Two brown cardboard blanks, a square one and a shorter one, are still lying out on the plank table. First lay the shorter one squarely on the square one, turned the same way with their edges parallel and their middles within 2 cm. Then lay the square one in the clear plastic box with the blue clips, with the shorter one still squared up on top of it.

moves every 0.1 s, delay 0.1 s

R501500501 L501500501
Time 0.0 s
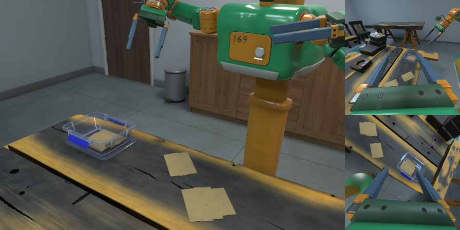C524 R475549472476580446403477509080e499521551 L550524403404519522521495598080e627556408

R501502501 L501502501
R501508501e500508500 L501508501e500508500
R501516501e500517500 L501516501e500516500
R500523501e501521501 L501523501e500523501
R500527500e503521502 L500527500e499526503
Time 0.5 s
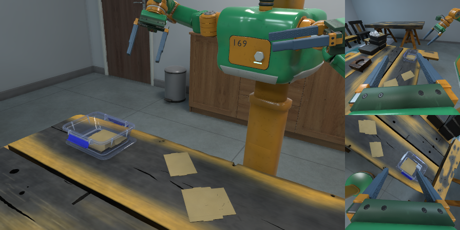C524 R475554472476580446403477509080e499524551 L550529403404519522521495598080e627559408

R501525501e502521501 L500524500e499524501
R501521501e501521500 L501522501e500522500
R501521501e500522500 L502521501e501521500
R501521501e500522500 L501521501e500521500
R501520501e499521500 L501520501e500520499
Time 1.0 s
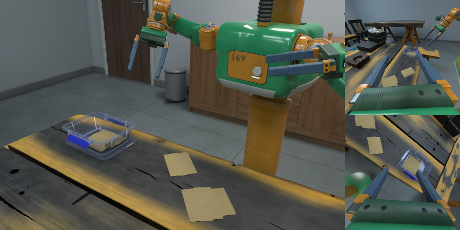C524 R475566472476580446403477509080e500535551 L550541403404519522521495598080e626572409

R501519501e499521499 L501519501e500520499
R500516500e497522498 L501516501e501517497
R500509500e497517497 L500510501e501510497
hold
R501500501
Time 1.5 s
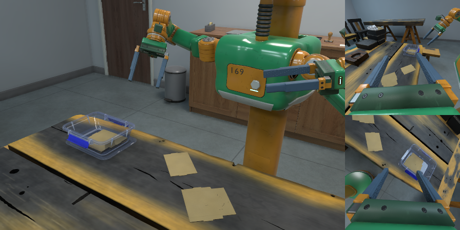C524 R475574472476580446403477509080e499546551 L550549403404519522521495598080e627581408

hold
hold
L500501500
L496505500498501498500
L490510500496503496500
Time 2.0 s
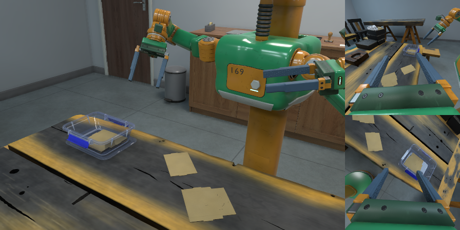C524 R475574472476580446403477509080e499546551 L550549403404520522522495598080e627581408

L480518502492505493500
L472526504489507491500
L467533508486509489500
L466537512485510488500e477490484
L468538517485511487500e469496485
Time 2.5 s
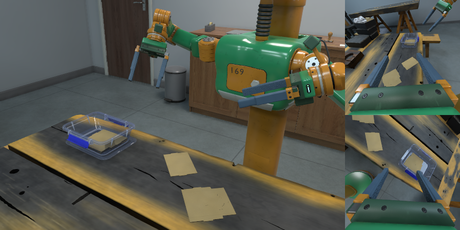C524 R475574472476580446403477509080e499546551 L537562405412538529534508594080e624575403

L470539522485512487500e463499487
L472540525485513487500e459501491
L474541525485515486500
L474541523485518485500
L474541521485521484500
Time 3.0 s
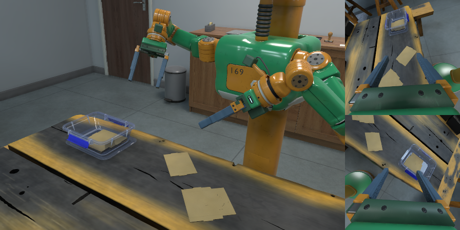C524 R475574472476580446403477509080e499546551 L521583416433566535559519578080e604574397

L474540519485523483500
L474538516486525483500
L476534513487526483500
L479530511488525484500
L483526508491521487500
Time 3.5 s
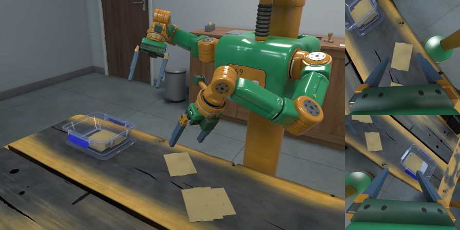C524 R475574472476580446403477509080e499546551 L508602424474589538591509541080e574568402

L488523506493516491500
L495517503496509495500
L499511501497504498500
L500506500
hold
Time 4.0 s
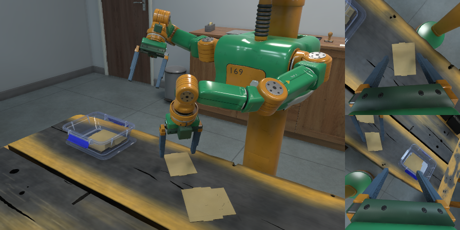C524 R475574472476580446403477509080e499546551 L503612426493594533598500521080e558561414

hold
hold
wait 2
L503500501
hold
hold
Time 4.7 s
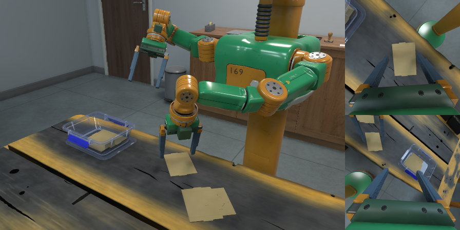C524 R475574472476580446403477509080e499546551 L503612426493594533598500521080e558562414

L502499500
hold
L502500500
L503503499
L504507499501501500500
L504509499
L504510499
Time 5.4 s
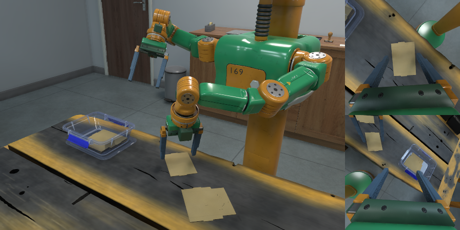C524 R475574472476580446403477509080e499546551 L504613426493594534598500521080e558563413

L503510499500501501500
L502508500
L502506500
L502504500
L502504500
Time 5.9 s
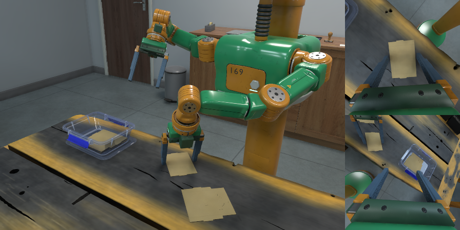C524 R475574472476580446403477509080e499546551 L505617426493594534598500519080e559565413

hold
L501504500
hold
hold
L501504500499500501494
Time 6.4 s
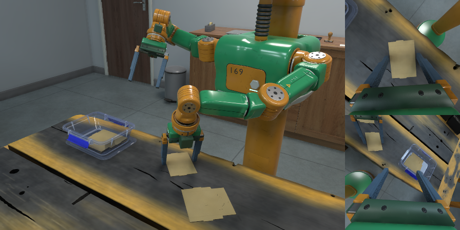C524 R475574473476580446403477509080e499546551 L505617426494594534598500519079e559565413

hold
hold
L500504500500500501494
hold
hold
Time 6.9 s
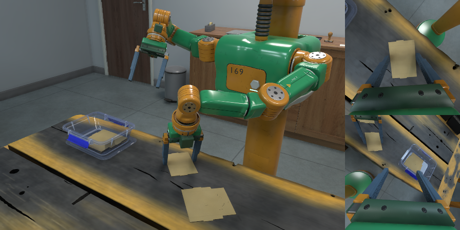C524 R475574473476580446403477509080e499546551 L505617426494594534598499519075e559565413

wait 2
L501500498
L501495497499498501500
L502489494500494501500
L504484491500489500500
L505486489500481500500
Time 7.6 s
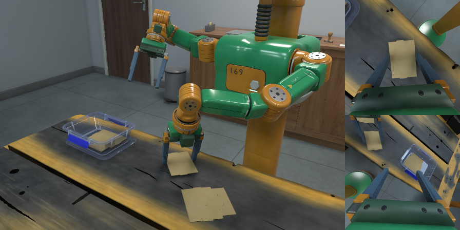C524 R475574472476580446403477509080e499546551 L505615424492594533597500523075e560564412

L505490487500473500500
L504494485501467500500
L504497484501465500500e519511489
L504497484501464500500
L505498483501464500500
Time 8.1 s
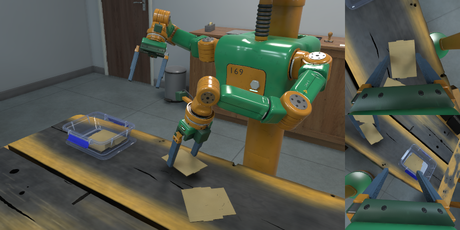C524 R475574472476580446403477509080e499546551 L507611417477594526575500566075e570567404

L506498483501464500500
L506497483500464500500
L506497482500463500500
L506498482501463500500
L506499482501464500500
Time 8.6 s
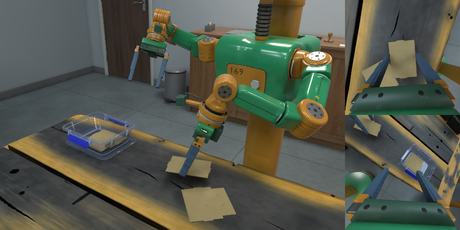C524 R475574472476580446403477509080e499546551 L509609408466594506520501598075e577570401

L506499483500464500500
L507500483500463500500
L507501483501463500500e494504504
L507502482501464500500
L508502483500464500500e492495502
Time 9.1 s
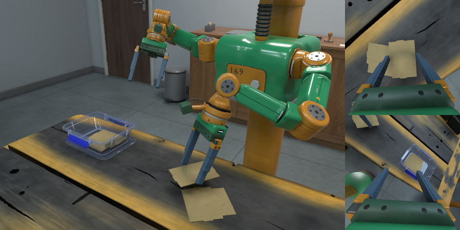C524 R475574472476580446403477509080e499546551 L512609399469594485456500590075e577571401

L508502483500464500500e493487499
L508502483500464500500e493485499
L509502484500464500500e489487502
L509502485500464500500e489487503
L509502485501464500500e488489505
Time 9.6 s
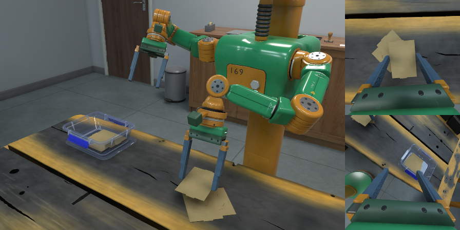C524 R475574472476580446403477509080e499546551 L516610390485594469410500544075e573567402

L509503485501465500500e486491507
L508504486500471500500e489494507
L507506488499478501500e493495504
L505506491499487501500e496497502
L504505493500494500500e498501502
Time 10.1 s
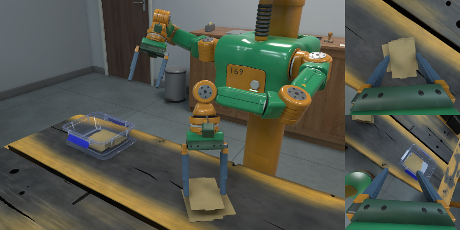C524 R475574472476580446403477509080e499546551 L519612382504594466400501490075e568562404

L503503497500498500500
hold
hold
hold
L499501500
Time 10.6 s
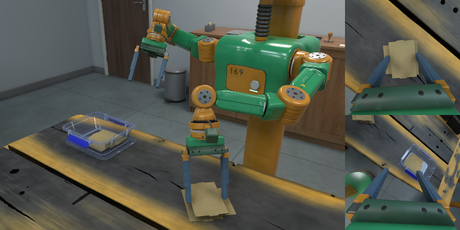C524 R475574472476580446403477509080e499547551 L520614381506594466401500484075e567563404

L496503499500501500500
L495505499
L495506499500502501500
L497505500
L500504500
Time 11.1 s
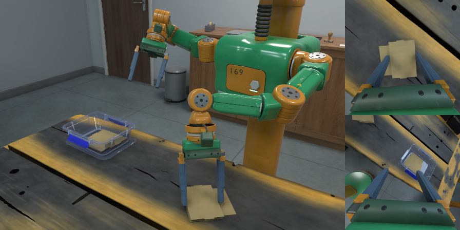C524 R475574472476580446403477509080e499547551 L518616380505594466401500486075e566563406

L502502500500500500500
hold
hold
L501500500500500500510
hold
hold
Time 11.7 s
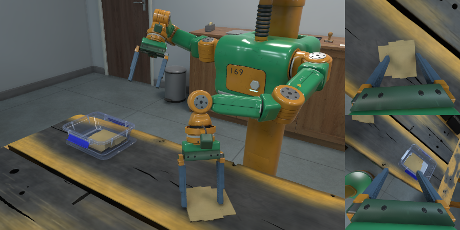C524 R475574472476580446403477509080e499547551 L518617380505594466401500486079e565563406

hold
R501500499
R501500493 L501496500
R500500485502499499500 L502491500
R498502472503498499500 L507484495500499500500
R499504461504498498500 L513479489500497500500
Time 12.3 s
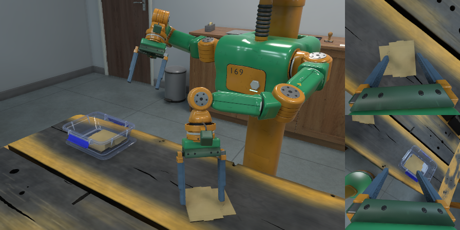C524 R474574468477582447403478508080e494547547 L518614380505594466401500486080e565562406

R503507453504498498500 L522476481500495501500
R509510450505498498500 L532476474500493501500
R517514452505498499500 L540480470500492500500
R525519457504498499500 L544484470500491499500
R532523463504497498500 L547487471500491499500e533491486
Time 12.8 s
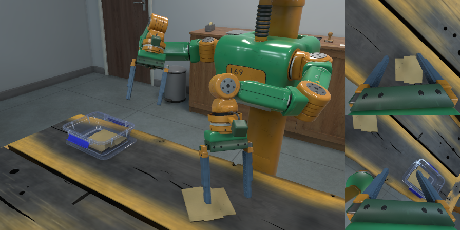C524 R479581444483587454402483502080e478555515 L532603368507594467403499476080e575558399

R536527468505497497500 L549489473500491499500e533489487
R538527469505497497500 L551492475499490499500e537491490
R537527467505497497500 L551494478499490499500e535495493
R533524463505496496500 L551495481500490500500e534496495
R530522459505496496500 L548496484500491500500
